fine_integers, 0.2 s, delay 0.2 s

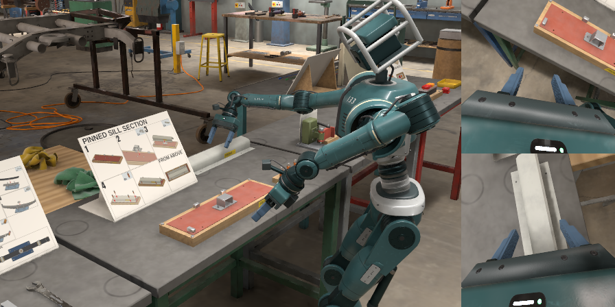R 657 -314 71, 27 51 -82, 89 -45 1, 84. L 361 453 143, 61 -13 -78, -21 -98 0, 58. Base. Camera 178 1793 816, 19 -92 -35, -98 -20 -1
65684,-31388,7059,-23221,-14288,-7457,8400,36121,45289,14259,28790,-3130,10194,5760,0,0,0

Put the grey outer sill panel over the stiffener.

65905,-31267,2328,-23238,-14263,-7339,8400,36138,45261,14272,28789,-3132,10192,5761,5,-23,2
